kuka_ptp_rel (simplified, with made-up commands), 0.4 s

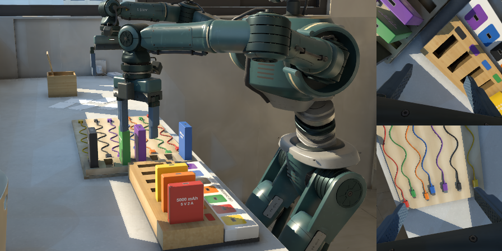R joints 122 58 -118 80 -68 91 -73, 496 -387 187, 0 11 -99, 100 2 1, 110. L joints 109 41 -106 90 -76 87 -98, 504 212 138, -1 0 -100, -57 82 1, 86. Torso joints 379. Base. Camera 675 1311 431, -25 -94 -25, -97 25 1

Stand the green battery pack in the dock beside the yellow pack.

L: PTP_REL {A1 -2.35, A2 -13.44, A3 2.22, A4 -7.74, A5 1.02, A6 -0.36, A7 -18.09}
